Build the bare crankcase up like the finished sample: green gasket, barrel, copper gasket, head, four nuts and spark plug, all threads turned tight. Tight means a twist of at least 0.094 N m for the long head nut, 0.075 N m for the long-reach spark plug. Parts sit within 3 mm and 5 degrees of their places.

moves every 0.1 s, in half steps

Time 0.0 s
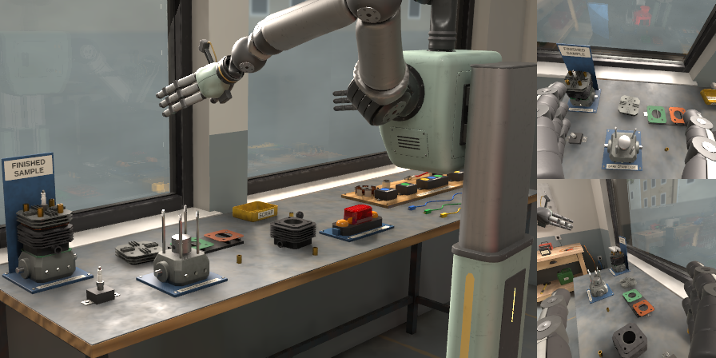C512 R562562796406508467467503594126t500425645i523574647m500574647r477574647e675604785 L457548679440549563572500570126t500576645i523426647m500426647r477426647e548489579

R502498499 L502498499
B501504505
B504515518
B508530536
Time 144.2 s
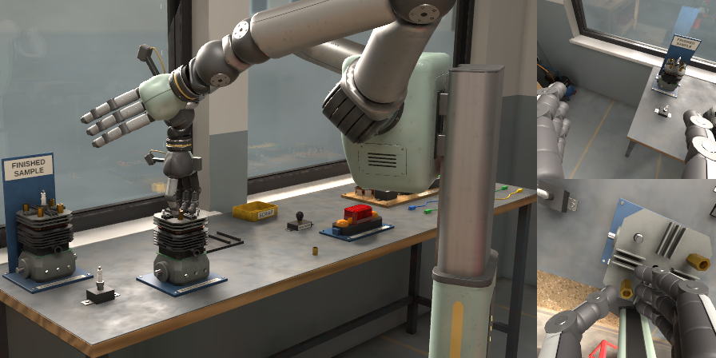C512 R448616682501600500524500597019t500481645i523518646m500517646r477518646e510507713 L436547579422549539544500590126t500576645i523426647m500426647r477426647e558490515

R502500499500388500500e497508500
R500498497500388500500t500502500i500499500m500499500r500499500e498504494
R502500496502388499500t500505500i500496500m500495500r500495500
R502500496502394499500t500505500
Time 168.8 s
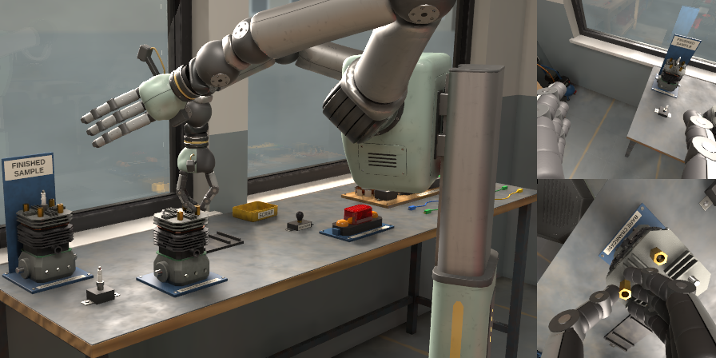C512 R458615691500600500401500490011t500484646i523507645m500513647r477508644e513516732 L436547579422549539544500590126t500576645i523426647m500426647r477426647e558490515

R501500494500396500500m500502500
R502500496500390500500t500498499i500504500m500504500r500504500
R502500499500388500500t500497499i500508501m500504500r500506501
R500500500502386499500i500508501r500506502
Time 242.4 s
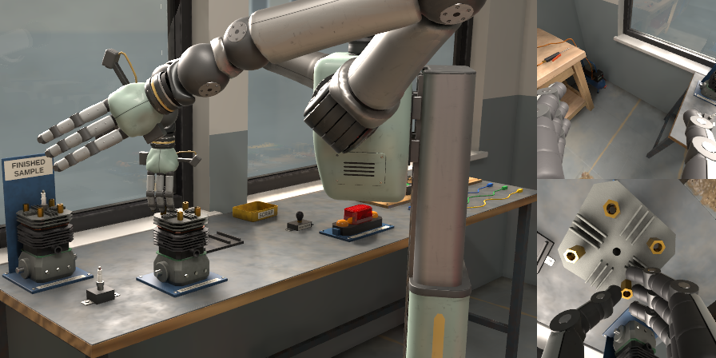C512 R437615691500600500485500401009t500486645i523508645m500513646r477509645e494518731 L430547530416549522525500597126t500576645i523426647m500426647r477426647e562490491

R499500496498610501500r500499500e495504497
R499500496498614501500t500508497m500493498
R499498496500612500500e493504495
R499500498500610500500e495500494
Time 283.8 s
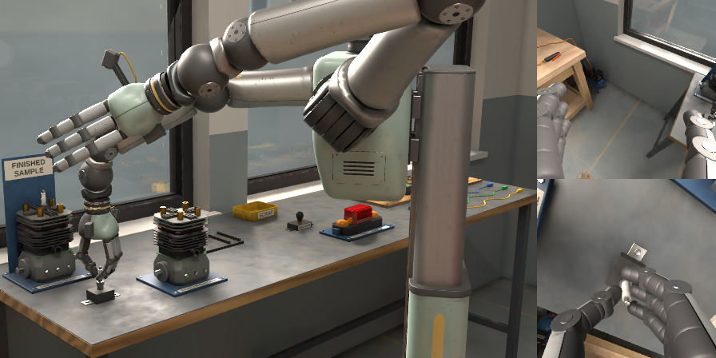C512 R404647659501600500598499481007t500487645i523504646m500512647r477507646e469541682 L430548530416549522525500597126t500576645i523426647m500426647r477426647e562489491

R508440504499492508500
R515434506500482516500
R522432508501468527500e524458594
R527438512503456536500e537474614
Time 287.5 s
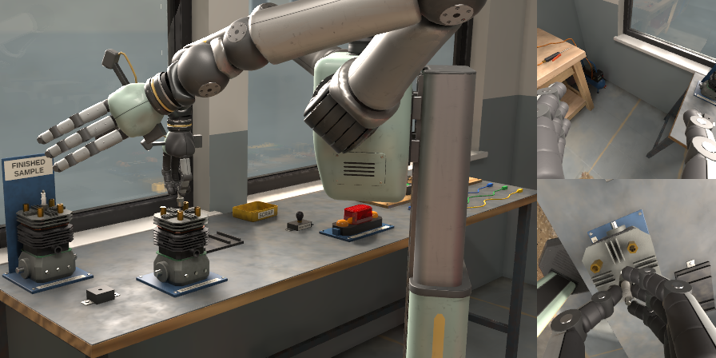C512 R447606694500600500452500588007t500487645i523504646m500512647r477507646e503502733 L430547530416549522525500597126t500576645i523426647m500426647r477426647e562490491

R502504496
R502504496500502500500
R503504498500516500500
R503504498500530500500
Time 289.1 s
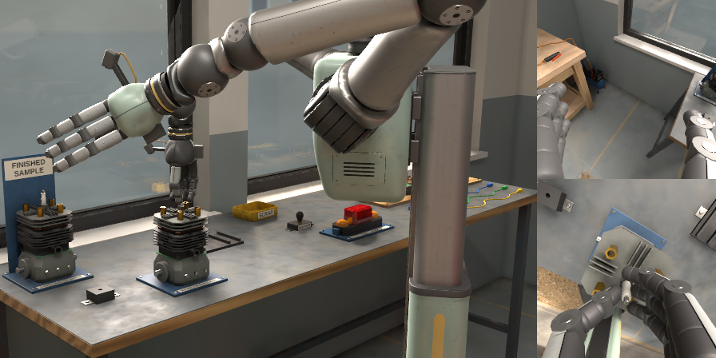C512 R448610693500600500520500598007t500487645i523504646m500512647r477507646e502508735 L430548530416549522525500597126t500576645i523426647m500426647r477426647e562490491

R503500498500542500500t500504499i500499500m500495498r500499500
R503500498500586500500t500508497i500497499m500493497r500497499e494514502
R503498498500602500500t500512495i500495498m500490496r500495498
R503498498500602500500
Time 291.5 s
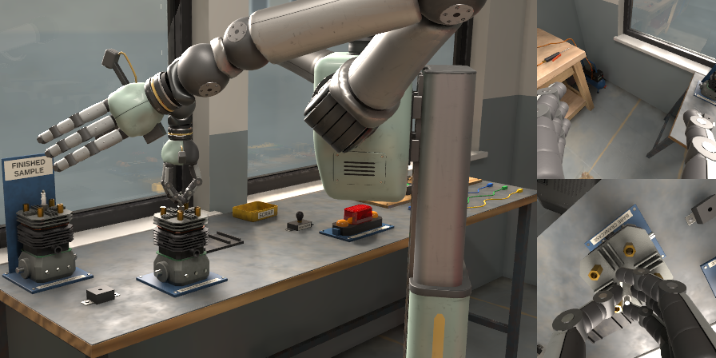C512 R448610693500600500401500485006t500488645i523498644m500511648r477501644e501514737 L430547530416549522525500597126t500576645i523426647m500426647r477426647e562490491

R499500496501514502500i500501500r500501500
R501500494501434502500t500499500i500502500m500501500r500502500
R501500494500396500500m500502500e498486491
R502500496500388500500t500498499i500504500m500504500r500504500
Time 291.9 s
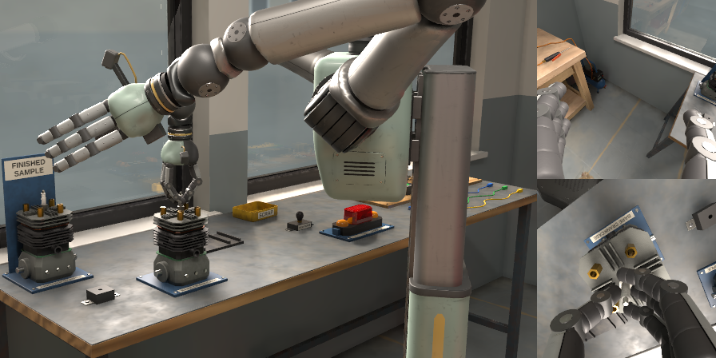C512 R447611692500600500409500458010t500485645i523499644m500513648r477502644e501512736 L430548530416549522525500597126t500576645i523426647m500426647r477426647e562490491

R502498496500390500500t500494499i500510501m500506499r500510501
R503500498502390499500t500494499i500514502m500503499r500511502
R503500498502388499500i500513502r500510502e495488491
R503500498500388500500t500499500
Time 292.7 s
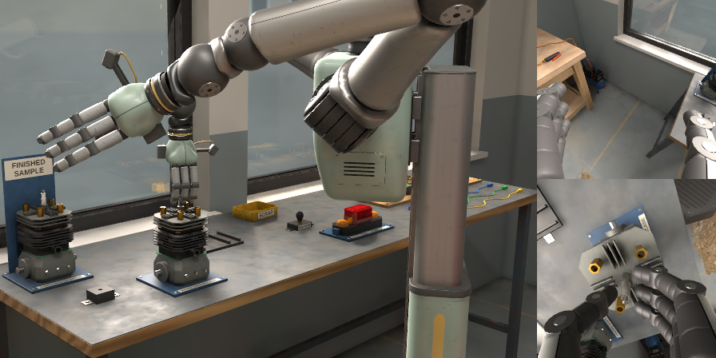C512 R448611692499600500550500413018t500481645i523516646m500517647r477516646e501507734 L430547530416549522525500597126t500576645i523426647m500426647r477426647e562490491

R503500498502388499500t500501500e494514502
R503500498502388499500
R503500498500388500500
R503498498501388502500e497510502
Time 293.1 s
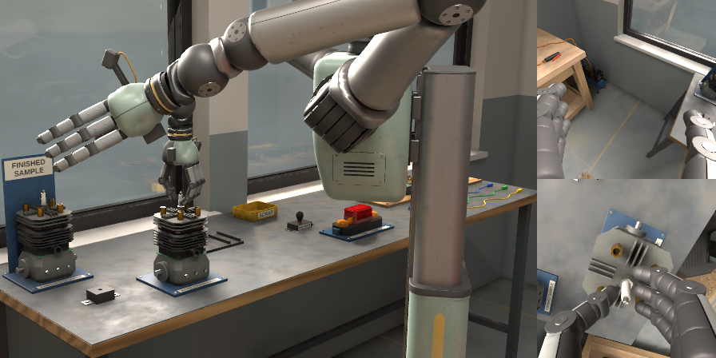C512 R448611693500600500598500478017t500482645i523516647m500517647r477516646e501507734 L430547530416549522525500597126t500576645i523426647m500426647r477426647e562490491

R503498498501390502500
R502500499502390499500
R502500499502388499500e494508499
R500500497500386500500
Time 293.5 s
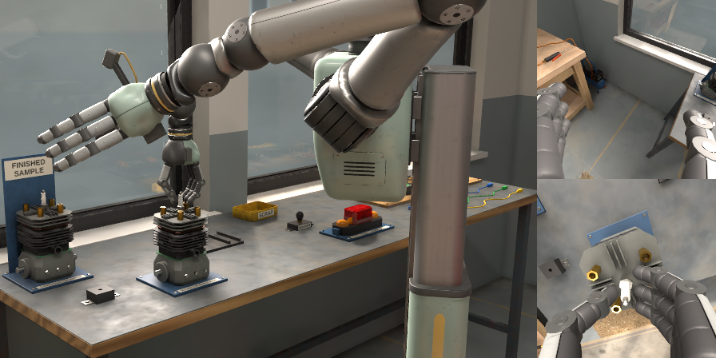C512 R448610693500600500582500557017t500482645i523516647m500517647r477516646e501507734 L430547530416549522525500597126t500576645i523426647m500426647r477426647e562490491

R502500499500388500500
R502498499500388500500t500502500i500498500m500498500r500499500e496506498
R502498496500388500500t500505500i500495500m500495500r500496500
R502500496500388500500
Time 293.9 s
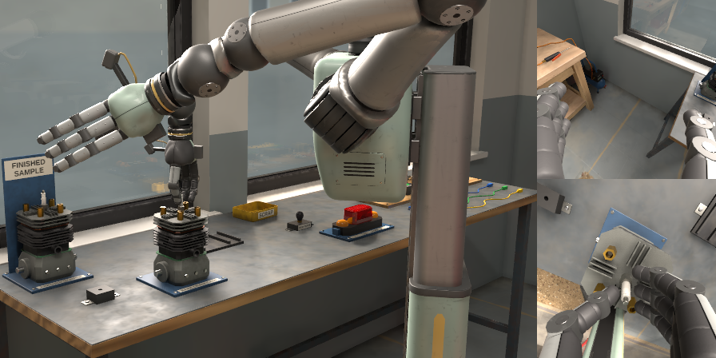C512 R448610693500600500513500599014t500483645i523515647m500515647r477515646e502507734 L430548530416549522525500597126t500576645i523426647m500426647r477426647e562490491

R502500496503388500500t500505500i500495500m500495500r500496500
R502500496503396500500t500505500i500495500m500495500r500495500
R502498499500436500500t500499500i500495500m500495500
R502498499500474500500t500499500i500495500m500500499r500495500
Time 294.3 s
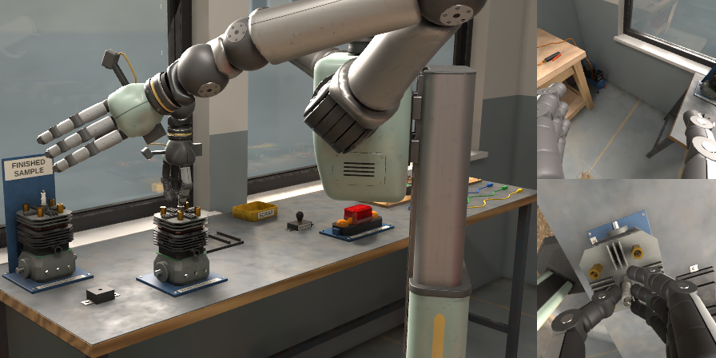C512 R447610692500600500447500585008t500486646i523509647m500511647r477510646e501505733 L430548530416549522525500597126t500576645i523426647m500426647r477426647e562490491

R503500500500496500500i500495500m500500499r500495500
R503500498r500495500
Rt500506498i500499499m500496499r500499499
Rt500511496i500497498m500493498r500498498
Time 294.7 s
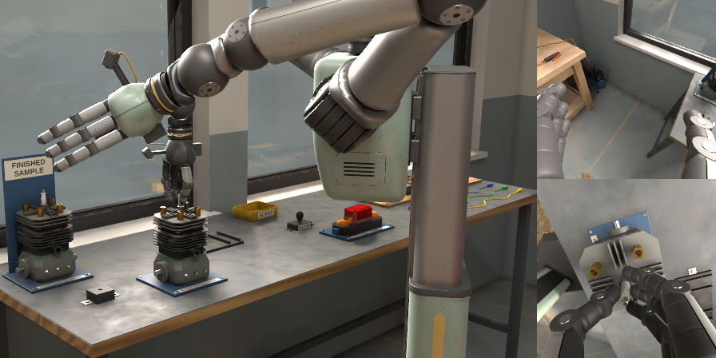C512 R447610693500600500445500584009t500485645i523504647m500511647r477505646e501505733 L430547530416549522525500597126t500576645i523426647m500426647r477426647e562490491

R503500498500526500500t500515493i500496497m500491497r500497497
R503500498500570500500t500513494
R502500499500600500500m500490497r500498499
R502498499498610501500e496520508
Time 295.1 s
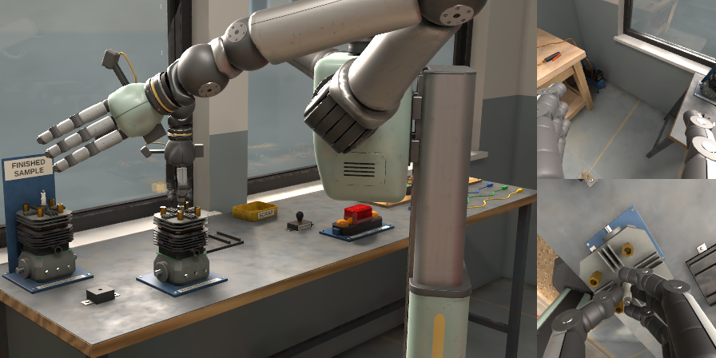C512 R448611693500600500486500599005t500488644i523501644m500511647r477503644e501507734 L430547530416549522525500597126t500576645i523426647m500426647r477426647e562490491

R503498498498612501500t500511495
R503498498500610500500
R503500498500610500500
R505500496500610500500e495518504
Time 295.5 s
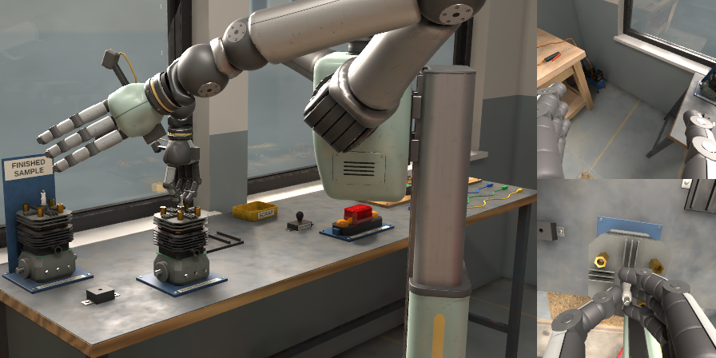C512 R448611693500600500564500577005t500488644i523501644m500511647r477502644e501511736 L430548530416549522525500597126t500576645i523426647m500426647r477426647e562490491

R505500496500610500500
R505498496500610500500
R505498496498612501500e498516504
R503500495498612501500e497506500
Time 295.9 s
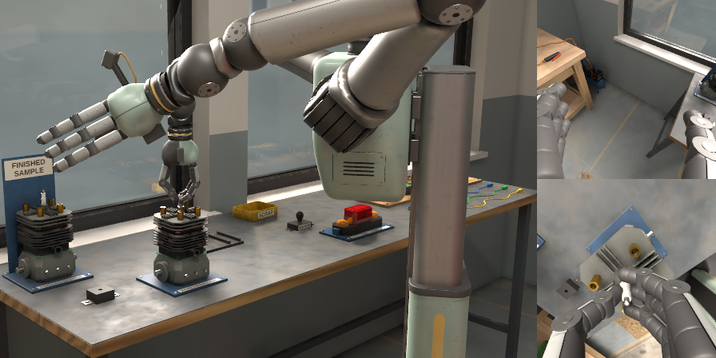C512 R448611693500600500600500505005t500488644i523501644m500511647r477502644e501514737 L430548530416549522525500597126t500576645i523426647m500426647r477426647e562490491

R503500495500610500500e496496495
R503500495500612500500
R503500495500612500500
R502500493498610501500m500489495e496502498
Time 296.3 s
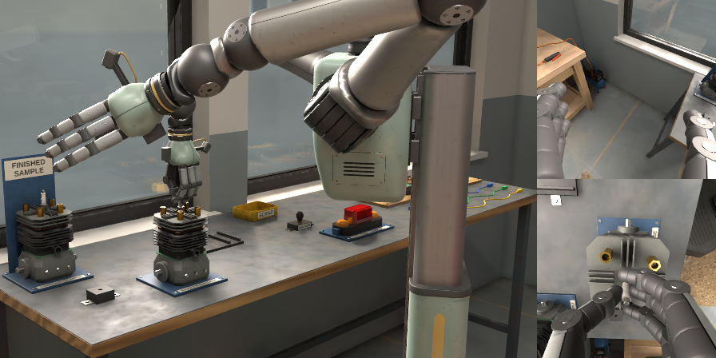C512 R448611693500600500571500430005t500488644i523501644m500511647r477502644e501515737 L430547530416549522525500597126t500576645i523426647m500426647r477426647e562490491

R502500493498612501500e498490494
R502498493500610500500
R501498494500608500500
R501500494498612501500e496502498
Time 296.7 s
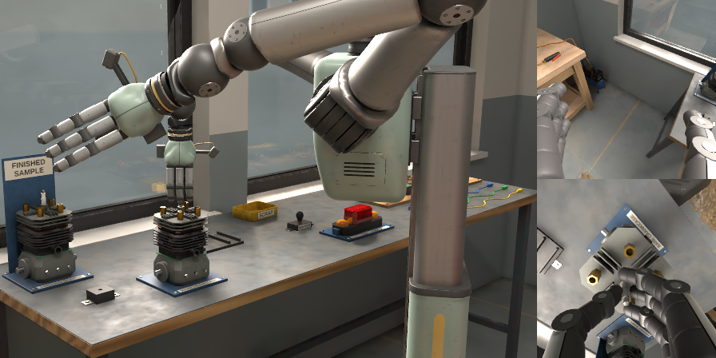C512 R448611693500600500496500400005t500488644i523501644m500511647r477502644e501515737 L430547530416549522525500597126t500576645i523426647m500426647r477426647e562490491

R501500494498610501500
R501498494500610500500e494510499
R499498496500612500500e496506498
R499500496498610501500e496498495
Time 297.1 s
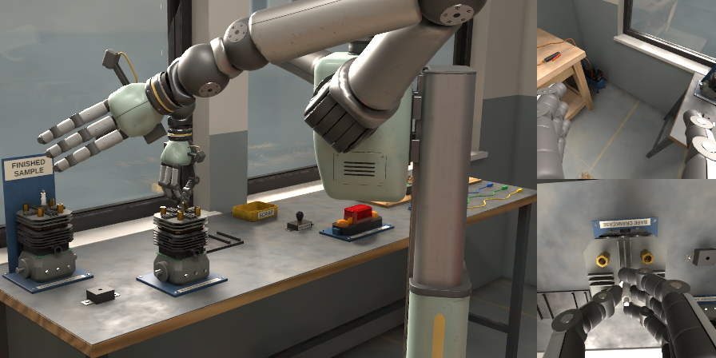C512 R448611693500600500423500436005t500488644i523501644m500511647r477502644e501514737 L430547530416549522525500597126t500576645i523426647m500426647r477426647e562490491

R499498496500610503500t500505498m500494498
R500498497501610502500t500501500m500500501e496512501
R500500497500562500500t500499500i500501500m500501500r500501500
R500500497500474500500
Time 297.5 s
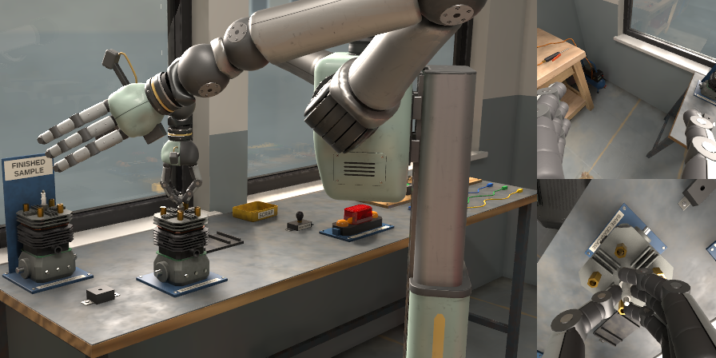C512 R448611693500600500400500498008t500486645i523501644m500512647r477502644e501515737 L430548530416549522525500597126t500576645i523426647m500426647r477426647e562490491

R502500496500412500500t500499499i500502500m500501499r500502500
R502500496500392500500i500502500m500502499r500502500e497488493
R502500496500388500500t500496500i500506501m500505500r500506501
R502498496502388499500t500495500i500511502m500504500r500510502
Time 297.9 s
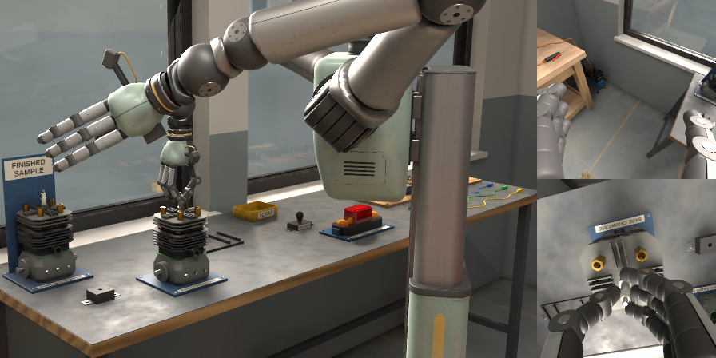C512 R447611692500600500426500432012t500484645i523503644m500513646r477505644e501512736 L430547530416549522525500597126t500576645i523426647m500426647r477426647e562490491

R503500498503388500500t500495500i500511502r500510502e497486490
R503500498500390500500t500498500i500509502
R505498496500390500500t500501500r500504501
R503498498500390500500i500503501e497486490
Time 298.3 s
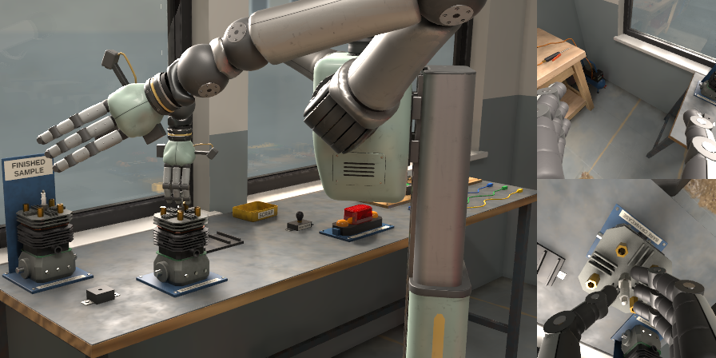C512 R448611692500600500500500400018t500481645i523514646m500516646r477514646e501509735 L430548530416549522525500597126t500576645i523426647m500426647r477426647e562490491

R503500498502386499500e495500497
R503500498503390500500r500501500
R503502498500390500500i500501500
R502498499500390500500e498506501
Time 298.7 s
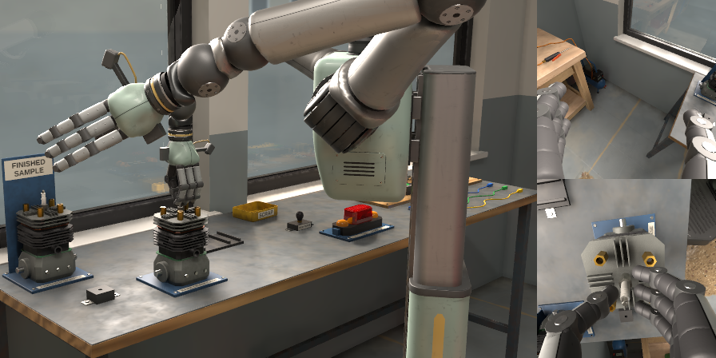C512 R448611692500600500574500433017t500482645i523516647m500516646r477515646e501507734 L430548530416549522525500597126t500576645i523426647m500426647r477426647e562490491

R503498498500388500500
R503500498503390500500
R502500499503388500500e495502497
R503500498500388500500e497510502
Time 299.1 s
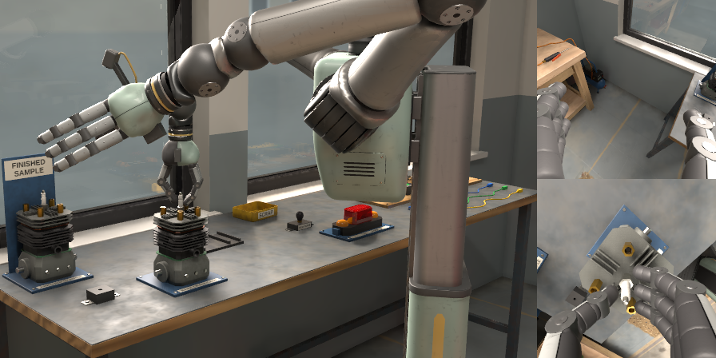C512 R448611693500600501600500509016t500482645i523516647m500516646r477516646e501507734 L430547530416549522525500597126t500576645i523426647m500426647r477426647e562490491

R503500498500388500500
R502500499500390500500e496504498
R502498499502390499500e494512502
R502498499502388499500
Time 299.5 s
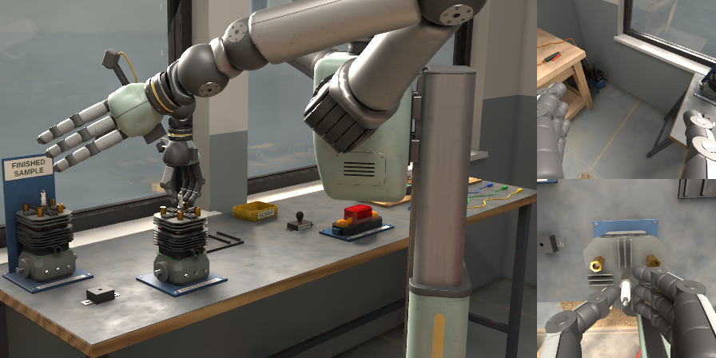C512 R448611693500600500560500580016t500482645i523516647m500516646r477516646e501508735 L430547530416549522525500597126t500576645i523426647m500426647r477426647e562490491

R500500497500388500500t500503500i500497500m500497500r500498500
R500500497500388500500t500505500i500495500m500495500r500496500e497506500
R502498496501388502500i500495500
R502500496501388502500t500505500i500495500m500495500r500496500
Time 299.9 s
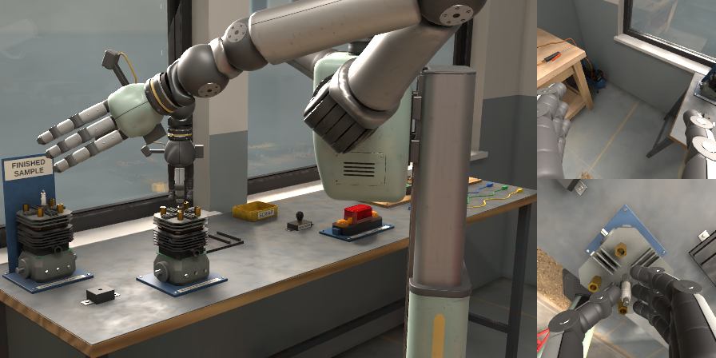C512 R448611693500600500482500598010t500485645i523512647m500513647r477513646e501507734 L430548530416549522525500597126t500576645i523426647m500426647r477426647e562490491

R502498496500412500500t500500501i500495500m500495500r500496500
R503500498502460499500t500499500i500495500m500499500r500496500
R502500499500490500500i500495500r500496501
Ri500495499m500500499r500496500
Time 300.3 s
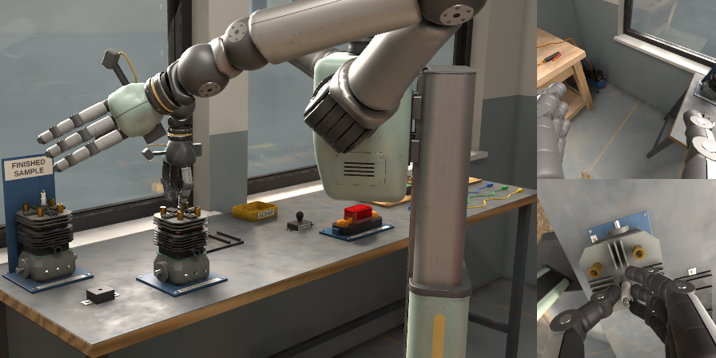C512 R447611693500600500445500583009t500485645i523507647m500511647r477509646e501506733 L430547530416549522525500597126t500576645i523426647m500426647r477426647e562490491

R503500498500500500500i500497500r500495500
Rt500506498i500499499m500497499r500499499
R503498498500524500500t500511496i500497498m500494498r500498498
R503498498500570500500t500514494i500495497m500492497r500496497
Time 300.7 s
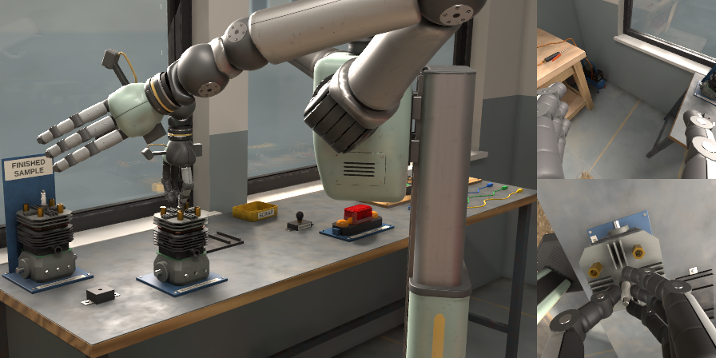C512 R448611693500600500450500587007t500487645i523504646m500511647r477505646e501506734 L430548530416549522525500597126t500576645i523426647m500426647r477426647e562490491

R503498498500602500500t500512495m500492497
R503498498500610500500m500491497
R502498499500612500500i500499500r500499500e497516505
R504498499500612500500
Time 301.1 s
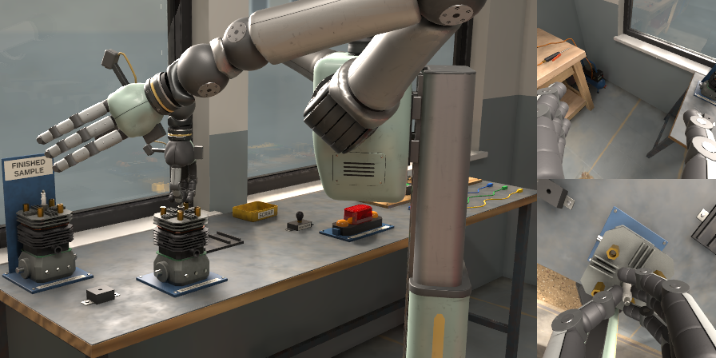C512 R448611692500600500527500596006t500488644i523500644m500511647r477502644e501510735 L430548530416549522525500597126t500576645i523426647m500426647r477426647e562490491

R504498499501610502500
R503498498500610500500m500490496
R505498496498612501500i500499500e497518505
R505498496498612501500
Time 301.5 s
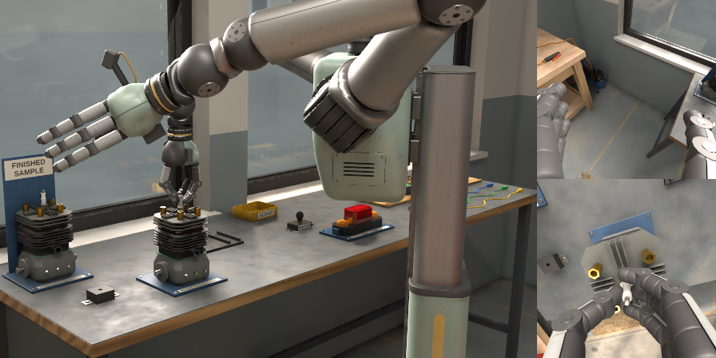C512 R448611693500600500589500545006t500488644i523500644m500511647r477502644e501514737 L430548530416549522525500597126t500576645i523426647m500426647r477426647e562490491

R505498496500610500500e496506498
R505498496500610500500e495496494
R503498495500612500500
R503498495500610500500e496512501
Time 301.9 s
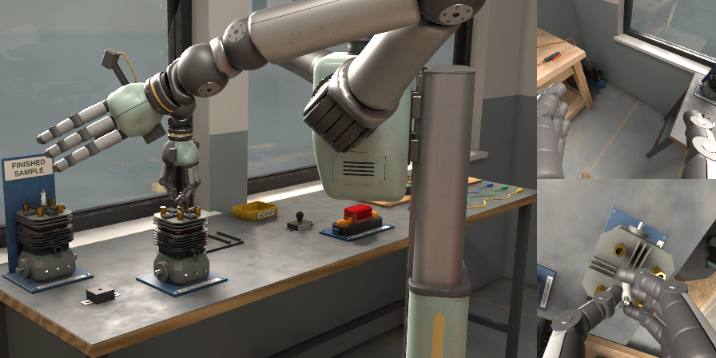C512 R448611693500600500593500464006t500488644i523499644m500511647r477502644e501514737 L430547530416549522525500597126t500576645i523426647m500426647r477426647e562490491

R503498495498610501500e498500497
R503498495498612501500e496496495
R503498495500610500500
R502500493500612500500e494512499
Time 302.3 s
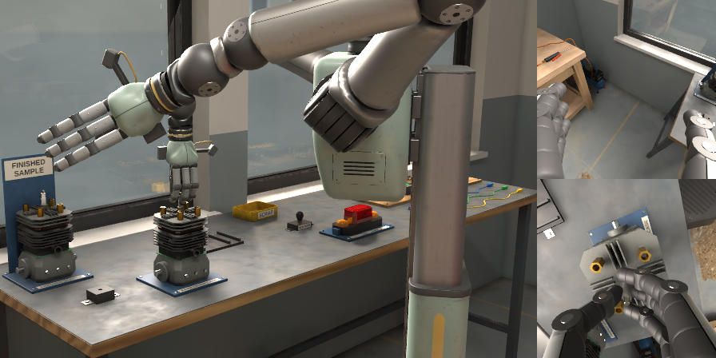C512 R448611693500600500537500407006t500488644i523499644m500511647r477502644e501514737 L430547530416549522525500597126t500576645i523426647m500426647r477426647e562490491

R502498493498612501500e496498495
R501498494498612501500
R501498494498612501500e496512501
R501498494500612500500e496506498
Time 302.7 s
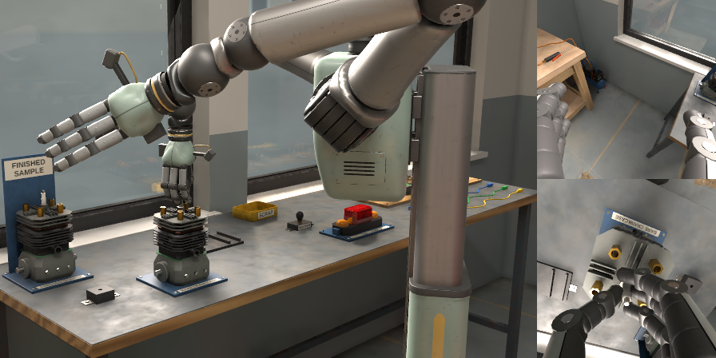C512 R448611693500600500456500410005t500488644i523499644m500511647r477502644e501514737 L430547530416549522525500597126t500576645i523426647m500426647r477426647e562490491

R501498494500610500500e496496495
R499498496498612501500
R499498496498612501500t500505498m500495498e497512502
R500498497498610501500t500501500m500500501
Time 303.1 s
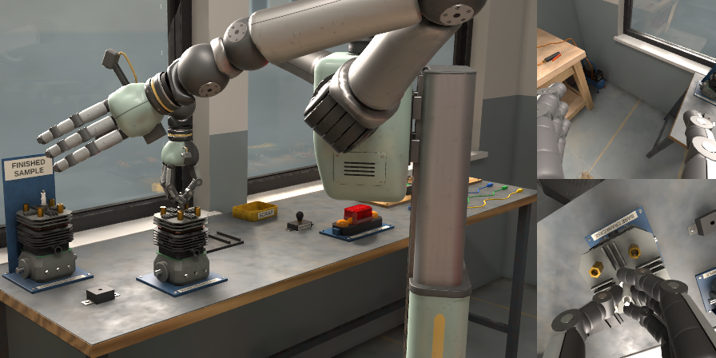C512 R448611693500600500404500471006t500488645i523499644m500511647r477502644e501515737 L430547530416549522525500597126t500576645i523426647m500426647r477426647e562490491

R499500496500562500500t500499500i500501500m500501500r500501500e495494494
R500500497500474500500e497476487
R502498496501412502500t500499499i500502500m500501499r500502500
R503500495501390502500i500502500r500502500
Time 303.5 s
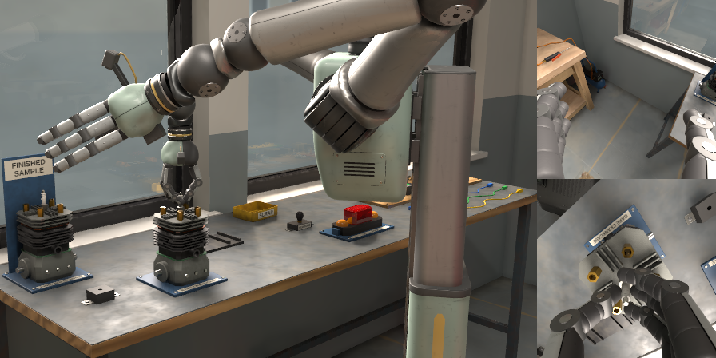C512 R448611692500600500406500467009t500486645i523500644m500512647r477503644e501511736 L430548530416549522525500597126t500576645i523426647m500426647r477426647e562490491

R502500496502390499500t500496499i500506500m500505500r500506500
R502500499502388499500t500494500i500512502r500510502
R502500499500388500500t500494500i500513502m500503500r500510502
R505500496500390500500t500497500i500511502r500508502e497490493
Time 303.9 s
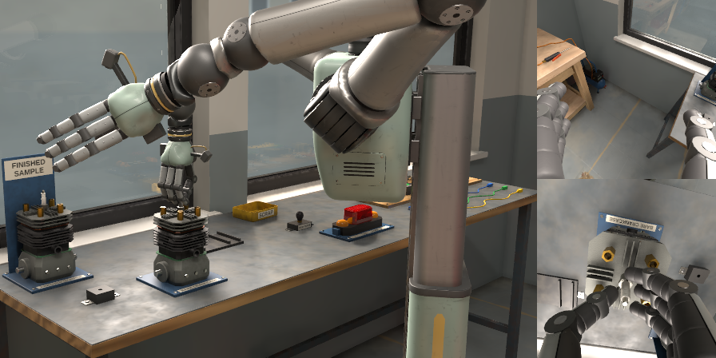C512 R447611692500600500460500408018t500481645i523510645m500516647r477511645e501510735 L430548530416549522525500597126t500576645i523426647m500426647r477426647e562490491

R505498496502388499500t500500501
R505498496503388500500t500502500r500503501
R503500498500390500500
R503500498500390500500t500502500e498514504
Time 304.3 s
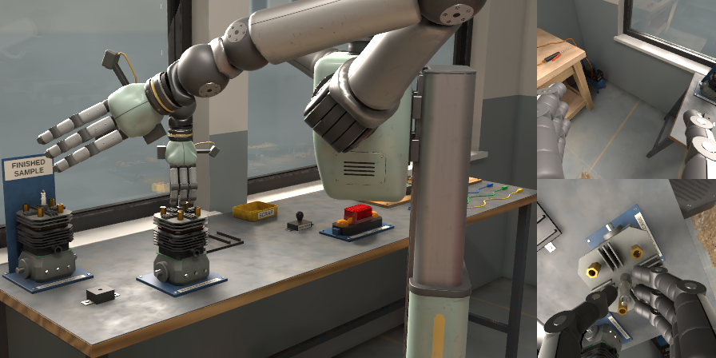C512 R448611692500600500540500408018t500481645i523516646m500516647r477516646e501506734 L430548530416549522525500597126t500576645i523426647m500426647r477426647e562490491

R502500499500388500500
R503500500502388499500
R503498498503388500500e496508501
R503498495501388502500
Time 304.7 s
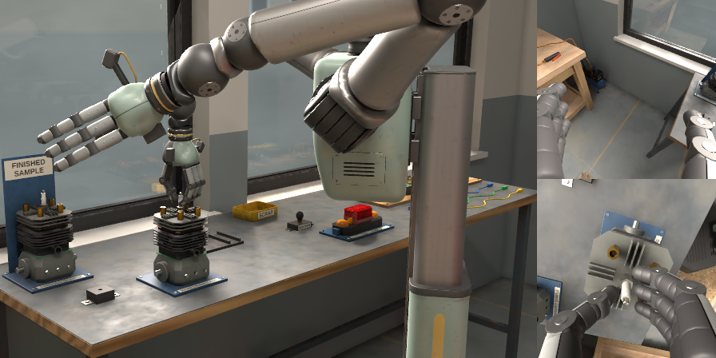C512 R448611693500600500595500469017t500482645i523516646m500516647r477516647e501508734 L430547530416549522525500597126t500576645i523426647m500426647r477426647e562490491

R503500498500390500500
R502500499502390499500e496508501
R502500499502388499500
R502500499500390500500
